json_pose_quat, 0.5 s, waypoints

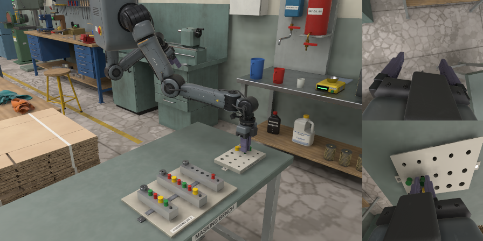R 380 -642 864, 0 0 -100, -95 -32 0, 14. L 430 202 1085, 57 0 -82, 0 -100 0, 94. Base. Camera -405 -1616 1526, 40 83 -39, 90 -44 -2
{"right": {"position": [0.380, -0.642, 0.864], "rotation": [0.002, -0.814, 0.581, 0.000], "gripper": 0.014}, "left": {"position": [0.430, 0.202, 1.085], "rotation": [0.002, -0.955, -0.002, -0.296], "gripper": 0.094}, "base": [0.000, 0.000, 0.000]}

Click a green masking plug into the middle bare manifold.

{"right": {"position": [0.294, -0.682, 0.903], "rotation": [0.001, -0.811, 0.585, -0.001], "gripper": 0.000}}
